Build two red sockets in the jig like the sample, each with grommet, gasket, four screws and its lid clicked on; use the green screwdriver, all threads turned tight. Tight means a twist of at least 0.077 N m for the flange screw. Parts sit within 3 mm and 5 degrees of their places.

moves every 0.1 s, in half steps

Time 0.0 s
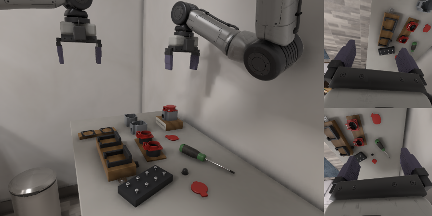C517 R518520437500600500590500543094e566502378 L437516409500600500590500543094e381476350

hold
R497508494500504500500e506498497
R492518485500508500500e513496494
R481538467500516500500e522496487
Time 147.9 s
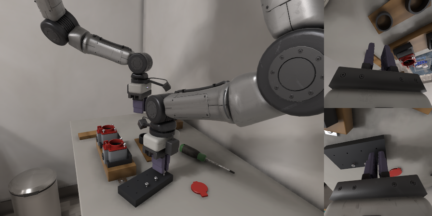C517 R501583375500600500568500574008e546505315 L481562435500600500466500406020e405488450

R488462504500506500500
R470450513502512498500
R450442520502520498500
R431438527502530498500
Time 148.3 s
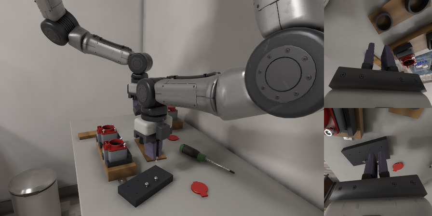C517 R494573377501600501575499566008e542506313 L481562435500600500466500406020e405488450

R418438533502538498500
R406446536502544498500
R401460539502546498500
R402478537504544497500
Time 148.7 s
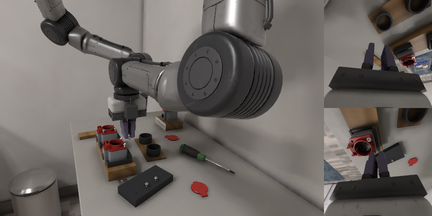C517 R477563384502600501590497543008e520509315 L481562435500600500466500406020e405488450

R410494534504540497500
R431510527502532498500
R452518519502522498500
R477520510502512500500
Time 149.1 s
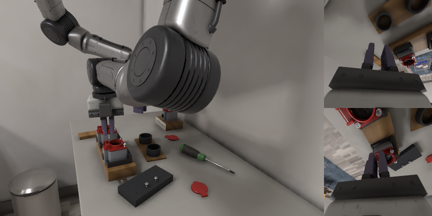C517 R462564390505600502598495520008e503508320 L480562435500600500466500406020e405488450

R492518503
R502512500
hold
hold
R500504500
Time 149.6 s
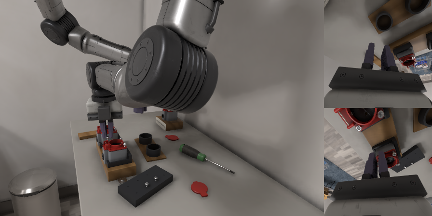C517 R461567390504600503598495518008e502508321 L481562435500600500466500406020e405488450

R500506500
R500508500
R500508500
R500508500
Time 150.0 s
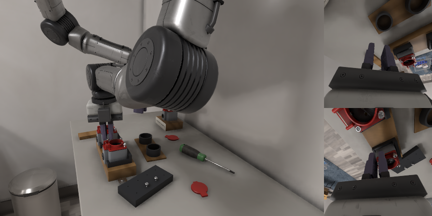C517 R461568390504600503598495518008e502508321 L481562435500600500466500406020e405488450

R500506500
R500504500
hold
hold
hold
R500500500500500500511
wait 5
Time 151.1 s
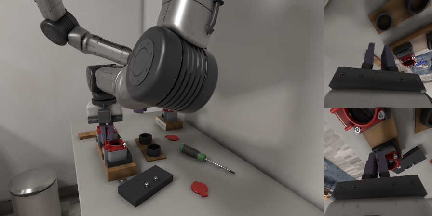C517 R461569390505600502598495518008e502509321 L481562435500600500466500406020e405488450

hold
hold
hold
hold
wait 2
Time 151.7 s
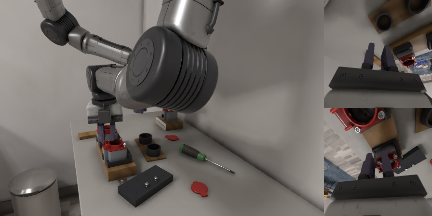C517 R461569390505600502598495518019e502509321 L481562435500600500466500406020e405488450

R500494502
R503486504500498500500
R518480509500494500500
R539480516498492500500
